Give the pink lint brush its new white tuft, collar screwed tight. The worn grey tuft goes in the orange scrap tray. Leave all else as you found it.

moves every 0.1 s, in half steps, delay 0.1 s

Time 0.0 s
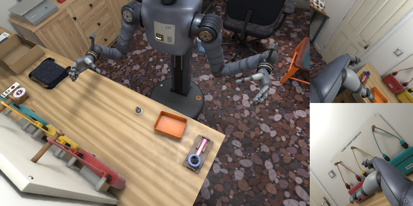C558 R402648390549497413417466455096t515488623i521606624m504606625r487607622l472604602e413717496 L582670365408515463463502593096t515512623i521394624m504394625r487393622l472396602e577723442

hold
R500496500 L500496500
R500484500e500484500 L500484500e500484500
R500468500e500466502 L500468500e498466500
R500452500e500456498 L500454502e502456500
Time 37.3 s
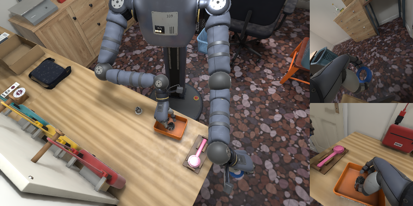C558 R497702345538590480455500411026t515518624i515574625m507544564r490542557l478541552e414664405 L561698287500600500400500502047t515485624i524423625m506422625r490457556l478458551e551656367

R444454534495500490500t500479500i500522500m500498507r500499507l501498506e428484533
R416490551491500481500t500486500m500500506e397500573
R402512560491498479500r500500504l500500503e385506601
R400514561491498479500m500501503r500500502l500500502e388496615
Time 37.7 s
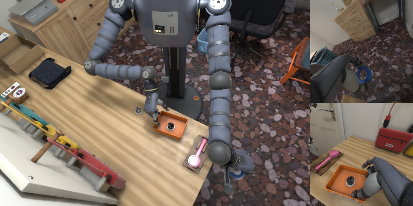C558 R482697354548584476455500411056t515498624i515595625m507543573r490541564l479539557e395662418 L561698287500600500400500502047t515485624i524423625m506422625r490457556l478458551e551655367

R402512560489498479500r500500502l500500502e397484625
R404512560489498479500e407472632
R404514560489498479500e419460635
R404514558489500477500e433448634
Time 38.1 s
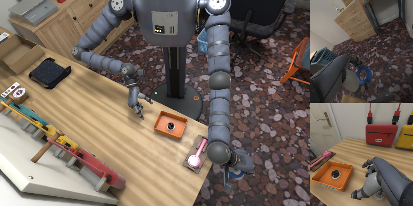C558 R462699367560574470456500410057t515498624i515595625m507544574r490541566l478539559e375657446 L561698287500600500400500502047t515485624i524423625m506422625r490457556l478458551e551655367

R404512558489500477500
R406512556491498479500
R423510547493498485500
R446508534495498490500
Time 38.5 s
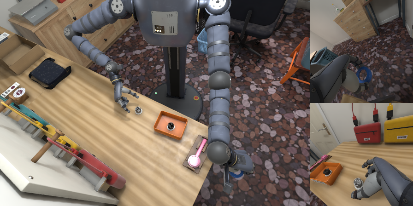C558 R443701378570562466456500410057t515498624i515595625m507544574r490541566l478539559e367644470 L561698287500600500400500502047t515485624i524423625m506422625r490457556l478458551e551655367

R473506518496498494500
R490502505
hold
R502500500
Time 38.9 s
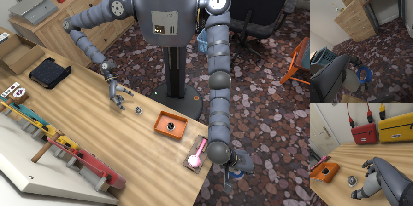C558 R439701381572560466457500410057t515498624i515595625m507544574r490541566l478539559e366642474 L561698287500600500400500502047t515485624i524423625m506422625r490457556l478458551e551655367

R506502498t500504500i500496500
R519514489t500512500i500488500
R532528478t500512500
R540536471t500511500i500489500
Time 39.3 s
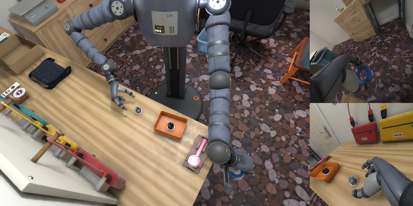C558 R443704378572560466457500410042t515507624i515585625m507544574r490541566l478539559e368647471 L561698287500600500400500502047t515485624i524423625m506422625r490457556l478458551e551655367

R542538471t500511500i500488500
R536534478t500510500i500488500e518544467
R527524488t500509500i500488500e514530477
R514512495t500509500i500494500e509516489
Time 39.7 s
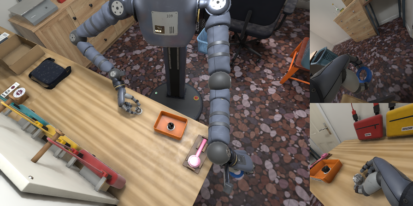C558 R450711373572560466457500410023t515519625i515571626m507544574r490541566l478539559e372657464 L561698287500600500400500502047t515485624i524423625m506422625r490457556l478458551e551656367

Rt500499500e504504496
R500500500t501504499i501492498m500500499
Rt501511497i502486496m500500497r500500497l501500498
Rt502518496i503482495
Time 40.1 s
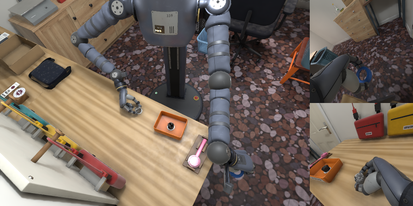C558 R451712373572560466457500410017t515523624i515565625m507544573r490541565l479539559e372657464 L561698287500600500400500502047t515485624i524423625m506422625r490457556l478458551e551655367

Rm500500497r500500497l501501497
Rt501516496m500500497r500500497
Rm500500497l501500498
R500496500i501485495m500500497r500500497l500500498
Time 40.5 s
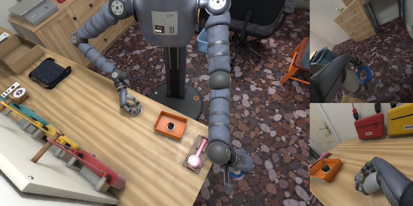C558 R451712373572560466457500410016t515523624i516565625m507544569r490541561l479540556e372657464 L561698287500600500400500502047t515485624i524423625m506422625r490457556l478458551e551655367

R500476500
R502454498m500500497r500501497l500500498
R517436483
R537430462m500500497r500501497l500501498
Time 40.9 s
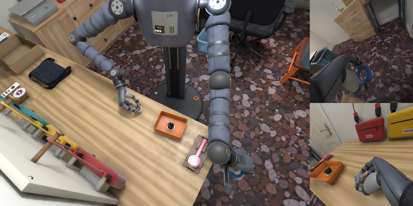C558 R452703372572560465457500410016t515523624i515565625m507544565r490541558l479540553e371654462 L561698287500600500400500502047t515485624i524423625m506422625r490457556l478458551e551655367

R556444442e515510421
R569462428e530526404
R573470421m500501499r499501499l500501499e543530399
R573472421e551526401
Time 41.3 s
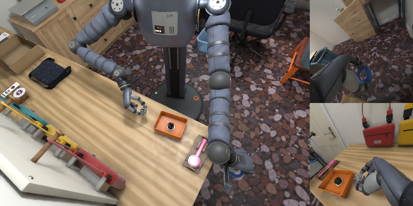C558 R466694357572560466457500410016t515523624i515565625m507544563r490542556l478541552e377658443 L561698287500600500400500502047t515485624i524423625m506422625r490457556l478458551e551656367

R575476423e559520404
R575480423e564516406
R575486421500502500500e570514412
R575492421e574510419
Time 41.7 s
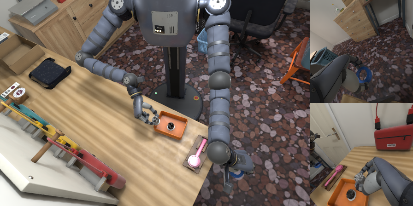C558 R482689340572560466457500410016t515523624i515565625m507545563r489543556l478542551e390661423 L561698287500600500400500502047t515485624i524423625m506422625r490457556l478458551e551655367

R575498421e579506425
R575506421e583504431
R575512421e588504440
R573518421e592504446
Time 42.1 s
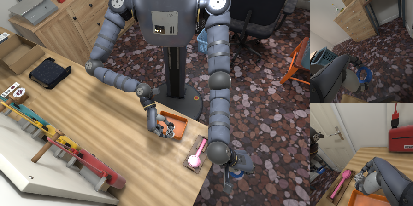C558 R499690323572560466457500410016t515523624i515565625m507545563r489543556l478542551e408662408 L561698287500600500400500502047t515485624i524423625m506422625r490457556l478458551e551655367

R573522421e595500452
R571524423e601496457
R569526426e605494463
R563532434e600484469
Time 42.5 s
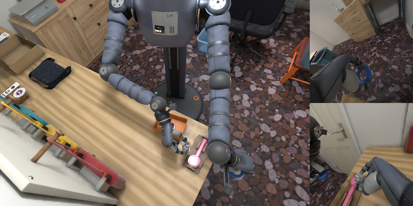C558 R514695307572560466457500410016t515523624i515565625m507545563r489543556l478542551e430661398 L561698287500600500400500502047t515485624i524423625m506422625r490457556l478458551e551655367

R541538455e576484479
R517540479e545498493
R500528494e518506501
hold
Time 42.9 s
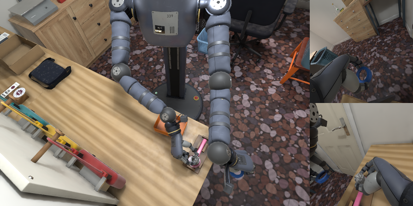C558 R520703300572560465457500410016t515523624i515565625m507545563r489543556l478542551e441660395 L561698287500600500400500502047t515485624i524423625m506422625r490457556l478458551e551655367

hold
hold
R500504500
R500508500
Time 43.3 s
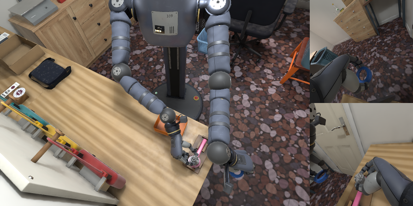C558 R520703300572560465457500410016t515523624i515565625m507545563r489543556l478542551e441660395 L561698287500600500400500502047t515485624i524423625m506422625r490457556l478458551e551655367

R500508500
R500508500
R500508500
R500508500
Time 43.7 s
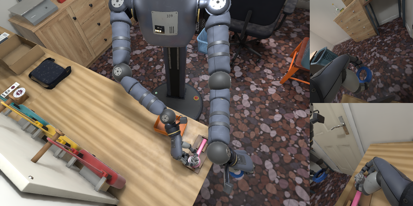C558 R520705300572560465457500410016t515523624i515565625m507545563r489543556l478542551e442661396 L561698287500600500400500502047t515485624i524423625m506422625r490457556l478458551e551655367

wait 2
R500502500t501512498i502488497
R500504500t500504499i501496499
Rt500499500i500501500
R500500502t500498500i500502500
R494492504t500497500i500503500
